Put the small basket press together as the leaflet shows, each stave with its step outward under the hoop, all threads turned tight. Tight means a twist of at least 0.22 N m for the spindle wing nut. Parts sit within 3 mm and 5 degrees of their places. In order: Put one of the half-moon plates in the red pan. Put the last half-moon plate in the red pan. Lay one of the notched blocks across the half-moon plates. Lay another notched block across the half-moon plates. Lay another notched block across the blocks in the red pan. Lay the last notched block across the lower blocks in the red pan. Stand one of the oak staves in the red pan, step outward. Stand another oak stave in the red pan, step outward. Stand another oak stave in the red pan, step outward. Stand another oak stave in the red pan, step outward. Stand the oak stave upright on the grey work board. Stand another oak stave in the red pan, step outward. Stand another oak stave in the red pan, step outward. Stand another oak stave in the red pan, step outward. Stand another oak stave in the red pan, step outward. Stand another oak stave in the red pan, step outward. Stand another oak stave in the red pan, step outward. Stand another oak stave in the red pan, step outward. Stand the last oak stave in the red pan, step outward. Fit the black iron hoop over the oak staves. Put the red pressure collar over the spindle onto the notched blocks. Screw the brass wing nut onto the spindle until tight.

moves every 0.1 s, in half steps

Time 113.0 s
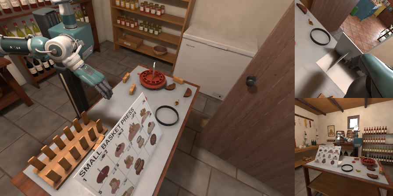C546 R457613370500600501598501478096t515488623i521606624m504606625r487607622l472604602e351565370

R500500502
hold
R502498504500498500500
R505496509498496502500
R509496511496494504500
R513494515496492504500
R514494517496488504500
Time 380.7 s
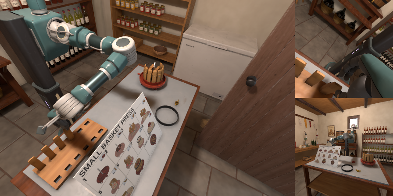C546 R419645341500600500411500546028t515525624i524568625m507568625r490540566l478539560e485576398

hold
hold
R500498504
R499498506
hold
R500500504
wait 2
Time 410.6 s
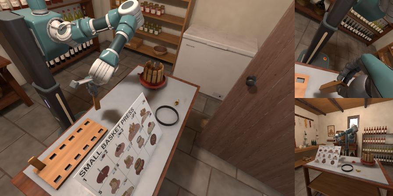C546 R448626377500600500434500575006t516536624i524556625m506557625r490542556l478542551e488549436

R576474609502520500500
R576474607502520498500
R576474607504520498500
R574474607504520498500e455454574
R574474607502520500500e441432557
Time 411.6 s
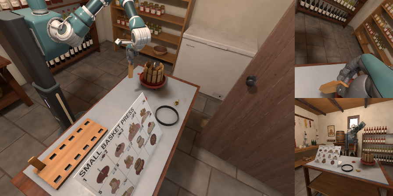C546 R491612438500600501464499593006t516536624i524556625m506557625r490542556l478542551e464527474

R576472607502520498500e471494533
R576476607502520498500
R576478607502520498500
R578482608502520496500
R578488610502520496500
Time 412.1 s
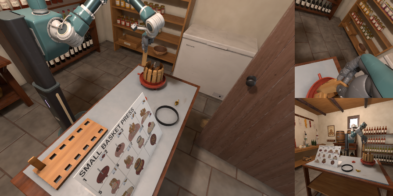C546 R509607464500600501480499598006t516536624i524556625m506557625r490542556l478542551e458529485

R574494607502518498500
R569496599502518498500
R551496575502514498500
R532496547502510498500
R514498521
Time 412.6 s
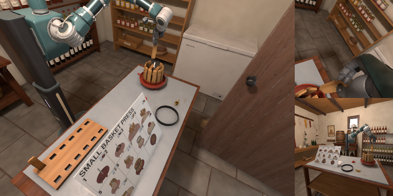C546 R526606489501600502495498600006t516536624i524556625m506557625r490542556l478542551e458535490

R503498506
R498498500502500498500
R498498500
hold
R496500500498500498500
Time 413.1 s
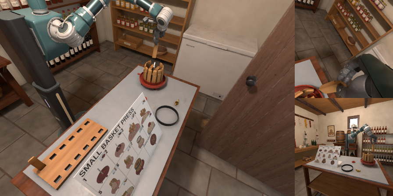C546 R527606490502600503495497600006t516536624i524556625m506557625r490542556l478542551e459535490

R494506499498500496500
R492522501497498494500
R492544503495498493500e503516510
R496574504496498496500
R498594500t500511496i498494498m500492496r500501499
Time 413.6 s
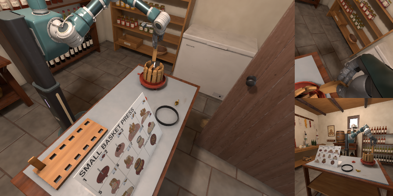C546 R527616491506600500494501600006t516536624i524556625m506557625r490542556l478542551e458538493

R498598498
R496588498
R494560499
R494532499
R496512500
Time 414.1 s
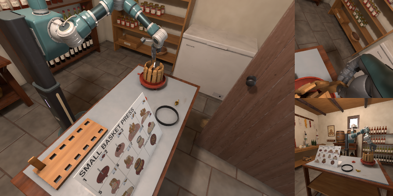C546 R527635490506600500494501600006t515535624i523556625m507556625r490543556l478542551e464548495

hold
hold
hold
hold
R498498500498498502500
hold
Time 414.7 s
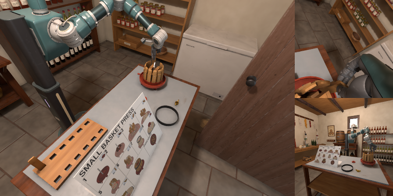C546 R527636490505600499493501600006t515535624i523556625m507556625r490543556l478542551e464548495

R496498498498498502500
hold
R496498500
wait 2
R496500500
R494502499
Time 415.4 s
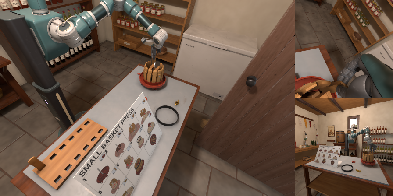C546 R526636490504600498492502600006t515535624i523556625m507556625r490543556l478542551e464549495

R494502499
R496502500
R496502498
R496504498
R496508500
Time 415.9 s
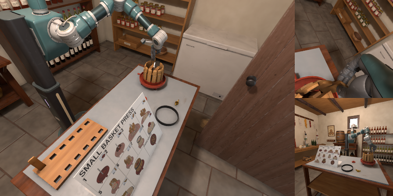C546 R526637490504600498492502600006t515535624i523556625m507556625r490543556l478542551e464549495

R496510500
R498506500
hold
hold
hold
R498510498t500506498i500497499m499496498
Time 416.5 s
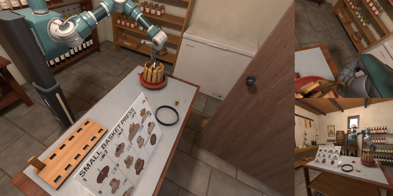C546 R526639490505600498492502600006t515535624i523556625m507556625r490543556l478542551e465550495

R498522498500500502500t500501500i500499500m500499500
R500520498t500499500i500501500m500501500
R498510500t500499500i500502500m500502500
R496500500t500498500i500503500m500503500
R496494500t500498500i500503500m500503500
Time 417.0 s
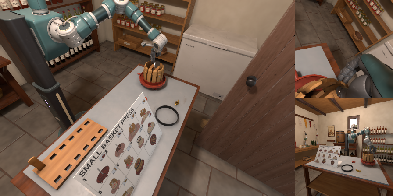C546 R526643490503600498492502600011t515533624i523559625m507559625r490543556l478542551e466553495

R498486500t500492500i500509500m500509500r500499504l500499501
R496476498t500493500l500498505
R493460491i500507500r500498507l500499504
R484448480500498500500m500503500l500499503
R466454455500492500500r500500503l500500502
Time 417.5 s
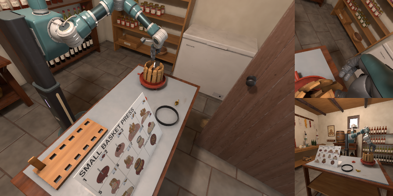C546 R525634488504600498491502600027t515526624i523568625m507568625r490541563l478540556e464548494

R446470429500488500500r500500502
R432490405500486500500r500500502l501500502
R425500395500484502500
R422506390500482502500r500500502l500500502
R420508388500482502500
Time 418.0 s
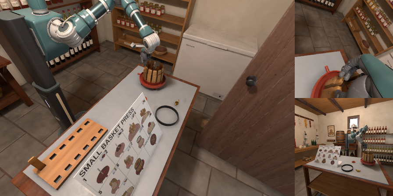C546 R507632462504600499477502597028t515525624i523568625m507569625r490541565l478540558e466542489

R420508388500482502500l500500501
R420508390500482502500r500499500e539502447
R420508390500482502500l501499501e540502441
R420506388500482502500
R420506388498482502500
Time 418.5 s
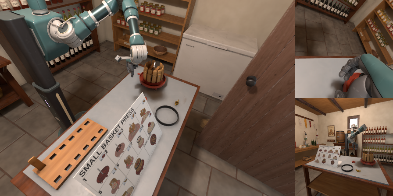C546 R487634432503600500462501593028t515525624i523568625m507569625r490540566l479539560e475541475

R422508388498482502500
R422508388498482502500
R420508388500482502500
R420508388500482502500
R420508386498482502500
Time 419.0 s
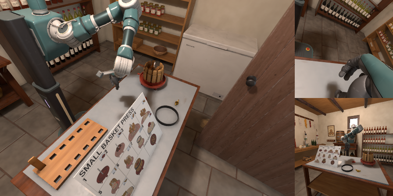C546 R467636403503600501448500585028t515525624i523568625m507569625r490540566l479539560e485547455

R420506386498482502500
R420506388498482502500
R420508388498482502500
R420508388498480502500
R420508388498482502500
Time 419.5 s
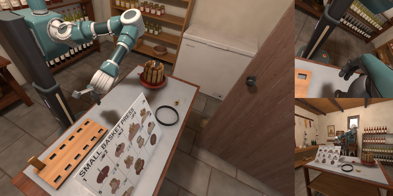C546 R447637374502600501435500576028t515525624i523568625m507569625r490540566l479539560e491558429

R420508388498482502500
R420508386498482502500
R420506388498482500500
R420508388498482500500
R420508388496482502500
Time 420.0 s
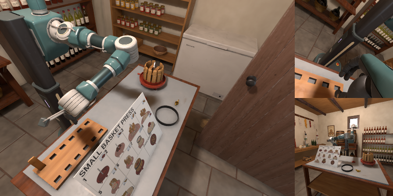C546 R429639347501600502425500566028t515525624i523568625m507569625r490540566l479539560e486576402

R422506388496480502500
R422506390498480500500
R420506390498482500500
R422506392496482500500
R429510401496484500500
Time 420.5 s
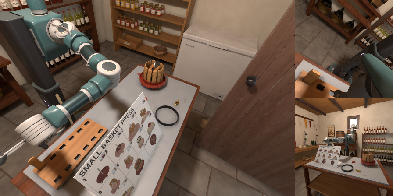C546 R407641315500600501414500552028t515525624i523568625m507569625r490540566l479539560e469594378

R439514416496486500500
R459516444498490500500
R478514472498494500500
R493508491
hold
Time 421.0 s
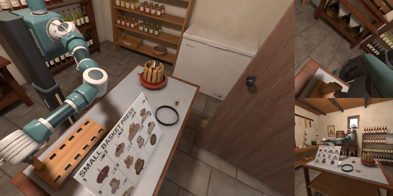C546 R400645304500600501412500547028t515525624i523568625m507569625r490540566l479539560e456598369

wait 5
R500498504
hold
hold
hold
R499508506t500505500i500496500m500495500
R499520506498498500500
